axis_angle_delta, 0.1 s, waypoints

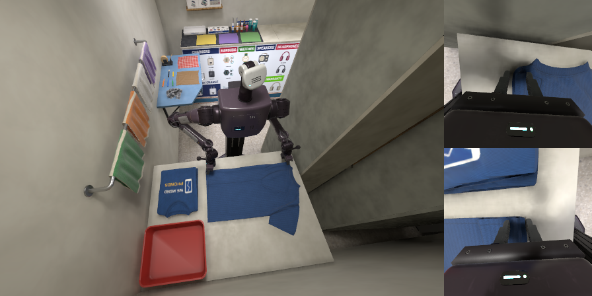R 215 -273 28, 17 -25 -95, -98 0 -17, 35. L 215 372 29, 17 26 -95, 98 0 18, 35. Base. Camera 738 -200 1212, -52 5 -85, 12 99 -2

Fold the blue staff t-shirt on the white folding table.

right position: -0.2 0.0 0.3; rotation: -0.73 0.68 -0.04 0.2
left position: -0.2 0.0 0.3; rotation: 0.26 0.96 -0.06 0.6
base: 0.0 0.0 0.0
